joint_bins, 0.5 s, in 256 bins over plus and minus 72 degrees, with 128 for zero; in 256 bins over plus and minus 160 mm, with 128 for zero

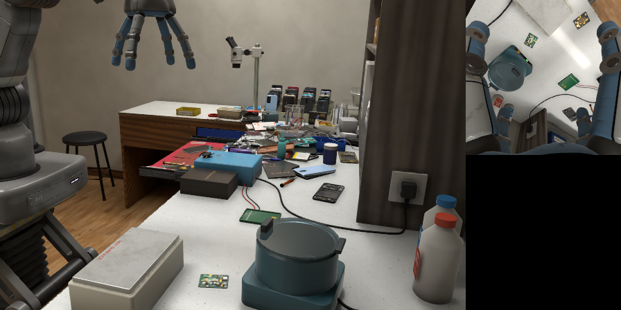R joints 3 24 53 0 103 -93, 418 -20 443, 0 0 -100, 0 100 0, 126, tips 0 -73 123, 72 0 123, 0 72 123, -72 0 123. Torso joints 230. Camera 758 -655 487, -27 92 -29, 96 29 2

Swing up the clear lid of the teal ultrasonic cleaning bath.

128 129 125 128 130 128 255 128 128 128 128 128 128 128 128 128 128 128 128 112
